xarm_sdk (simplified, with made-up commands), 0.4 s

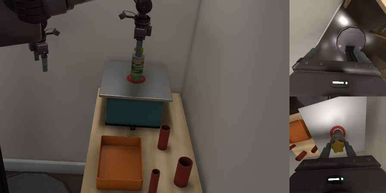R 573 -46 339, 0 0 -100, 63 77 0, 47. L 221 255 192, 0 0 -100, 0 -100 0, 110. Base. Camera -173 -1101 939, 51 66 -55, 83 -55 11
right.set_servo_cartesian([573.0, -46.4, 338.7, 179.9, -0.1, 140.7])
right.set_gripper_position(363)
left.set_servo_cartesian([220.8, 254.7, 192.0, 179.9, 0.1, 0.0])
left.set_gripper_position(850)
base.move(0.0, 0.0, 0.0)

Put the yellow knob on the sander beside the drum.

right.set_servo_cartesian([573.1, -47.0, 338.1, 180.0, 0.0, 87.8])
left.set_servo_cartesian([220.9, 254.6, 192.1, 180.0, 0.1, 0.0])
